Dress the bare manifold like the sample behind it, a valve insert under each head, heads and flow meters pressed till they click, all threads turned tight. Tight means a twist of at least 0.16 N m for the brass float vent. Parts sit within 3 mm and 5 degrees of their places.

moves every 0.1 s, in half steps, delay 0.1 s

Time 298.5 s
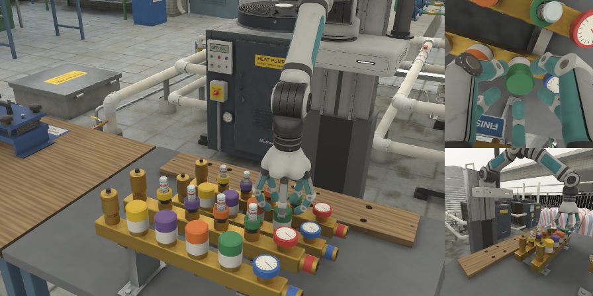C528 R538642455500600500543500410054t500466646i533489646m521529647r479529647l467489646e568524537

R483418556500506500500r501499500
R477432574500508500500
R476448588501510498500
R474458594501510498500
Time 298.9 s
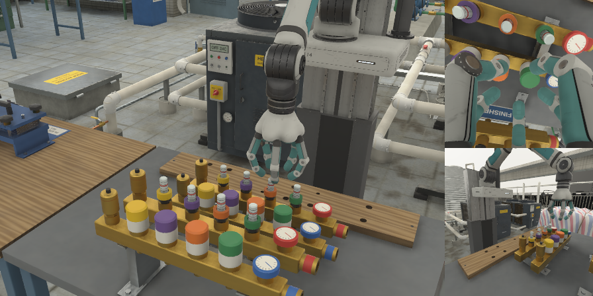C528 R534627470500600500538500407053t500466646i533489647m520528646r480528647l467489647e567507548

R471468597500510500500
R470476599500510500500
R471484602503508499500
R471488602503508499500
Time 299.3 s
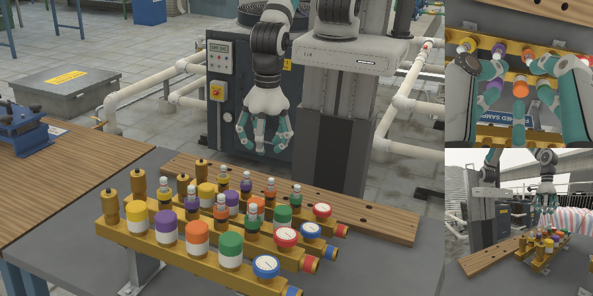C528 R527622491500600500531500405053t500466646i533489647m520528646r480528647l467489647e566495561

R471492602500510500500
R470496603500510500500
R470498603502510501500
R471502602502508501500
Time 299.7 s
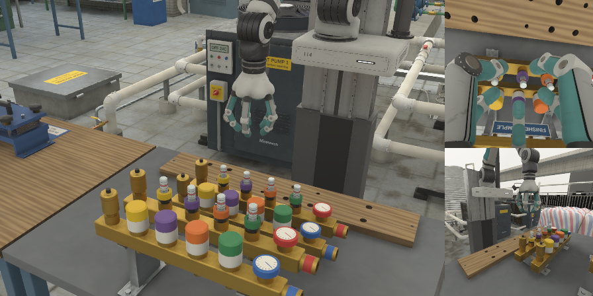C528 R521621513500600500524500403053t500466646i533489647m520528646r480528647l467489647e565488572

R472506600500508500500
R472510600500510500500
R473514595502510501500
R477516586502508501500
